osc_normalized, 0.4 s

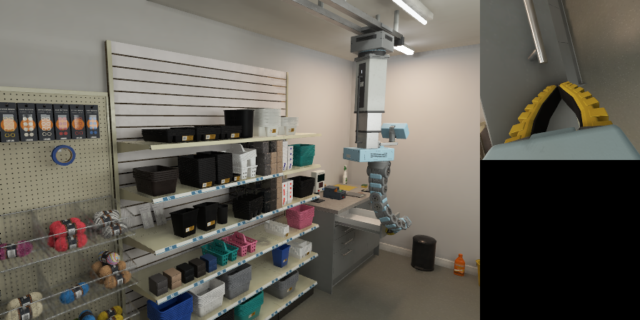R 509 307 6, 0 77 -64, 34 -60 -72, 0. Base. Camera -1556 -1959 1051, 27 95 -13, 96 -27 -1

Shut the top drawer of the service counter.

[-0.191, 0.334, 0.001, 0.000, 0.000, 0.000, 1.00, 0.000, 0.000, 0.000]
